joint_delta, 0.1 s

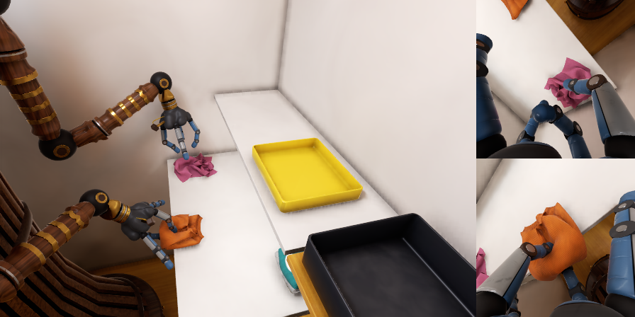R joints -40 -22 -15 103 -46 -62 -109, 396 2 817, 68 -4 -73, -73 4 -68, 7, tips 0 -16 182, 142 0 161, 0 11 178, -146 0 158. L joints 16 -2 3 116 17 -106 -19, 534 315 965, 20 -22 -96, -97 7 -22, 50, tips 0 35 179, 139 0 161, 0 -35 179, 26 0 113. Torso joints 577. Camera 395 -660 1615, 30 75 -59, 94 -35 3

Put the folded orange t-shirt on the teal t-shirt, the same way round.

R501500502508510494489493t500510495i505500495m500495498r499500499 Lt500500501i500500499m500500500r499500500
